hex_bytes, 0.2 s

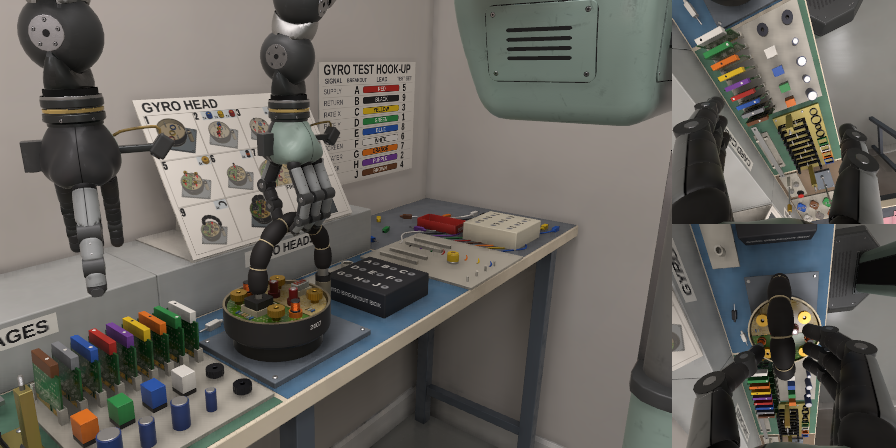R -67 224 810, 0 100 1, 75 0 -66, 44, tips 0 -32 145, 23 29 146, 0 29 146, -23 29 146. L -266 206 580, 2 100 2, 38 1 -93, 126, tips 0 76 145, 23 -74 147, 0 -74 147, -23 -74 147. Base. Camera 427, 0 28 96, 100 0 0

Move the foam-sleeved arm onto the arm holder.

800800800800800800B8E80083A8028007BD7FF8007BD7FF8007BD7FF800800800800800800000800800800800800800800800800800800800800800800
